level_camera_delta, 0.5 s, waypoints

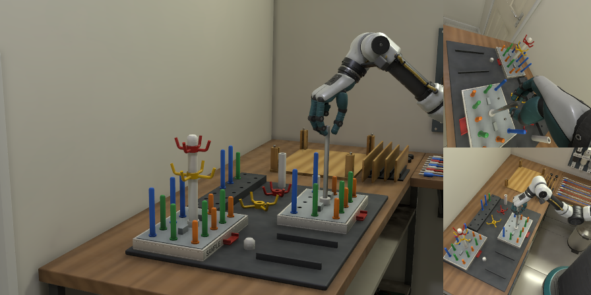R 264 309 1577, 0 100 1, -95 0 -31, 14, tips 15 32 124, 24 62 125, 7 62 125, -10 41 66, -22 39 60. Base. Camera 541, 0 22 98, 100 0 0

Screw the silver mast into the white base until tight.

R498500502499403500499t499500500i500499500m500500500r500500499l500500500 B501500500
